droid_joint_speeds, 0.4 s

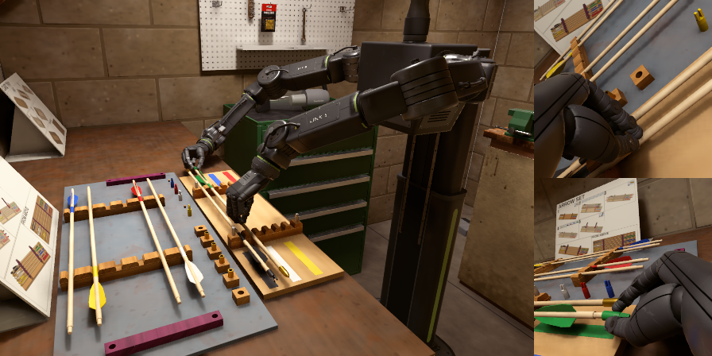R joints 72 52 -117 60 42 45 103, 605 -286 40, 14 88 -44, 97 -3 26, 0, tips 13 30 104, 14 48 105, 5 37 58, -8 34 51, -18 34 46. L joints 94 29 -119 90 52 -51 83, 609 116 48, 1 0 -100, -100 -1 -1, 0, tips 12 -33 105, 21 -39 104, 5 -40 103, -8 -35 51, -18 -34 46. Torso joints 783. Base. Camera 883 832 445, -40 -84 -36, -91 42 1

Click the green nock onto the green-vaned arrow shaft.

[0.00, 0.00, 0.01, 0.02, 0.00, -0.02, -0.01, 1.00, 0.000, 0.000, 0.000, 0.000, 0.000, 0.000, 0.000, 0.000, 0.000, 0.000, 0.000, 0.000, 0.000, 0.000, 0.000, 0.00, 0.00, 0.00, 0.00, 0.00, 0.00, 0.00, 1.00, 0.000, 0.000, 0.000, 0.000, 0.000, 0.000, 0.000, 0.000, 0.000, 0.000, 0.000, 0.000, 0.000, 0.000, 0.000, 0.000, 0.000, 0.000, 0.000]
